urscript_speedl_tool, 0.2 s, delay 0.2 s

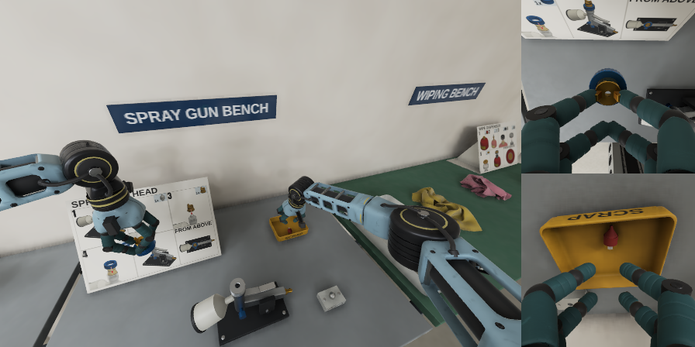R 121 566 535, -6 94 34, -98 2 -22, 24, tips 19 -20 130, 19 20 131, -19 20 131, -19 -20 131. L -290 372 265, 0 100 0, 95 0 32, 18, tips 19 17 130, 19 -18 131, -19 -4 125, -19 5 125. Base. Camera 633, 0 54 84, 100 0 0

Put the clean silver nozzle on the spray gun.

speedl(in_tool([0.105, 0.016, -0.062, -0.05, 0.13, -1.40]), a=5) # right
rq_move(200) # right
set_thumb([0.000, 0.000, 0.005]) # right
set_index([0.000, 0.000, 0.000]) # right
set_middle([0.000, 0.000, 0.000]) # right
set_ring([0.000, 0.000, 0.000]) # right
speedl(in_tool([0.000, 0.000, 0.000, 0.00, 0.00, 0.00]), a=5) # left
rq_move(248) # left
set_thumb([0.000, 0.000, 0.000]) # left
set_index([0.000, 0.000, 0.000]) # left
set_middle([0.000, 0.000, 0.000]) # left
set_ring([0.000, 0.000, 0.000]) # left
set_base([0.000, 0.000, 0.00])
